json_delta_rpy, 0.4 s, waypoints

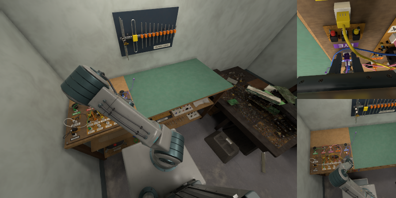R 516 119 46, 61 2 -79, -3 100 0, 23. Base. Camera -6 122 745, 58 -23 -78, -37 -93 0

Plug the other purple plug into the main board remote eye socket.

{"arm": {"position": {"x": -14.0, "y": -2.4, "z": 32.5}, "rotation": {"roll": -3.6, "pitch": 1.1, "yaw": 3.7}}, "base": {"forward": 0.2, "left": 0.0, "turn_left": 0.0}}
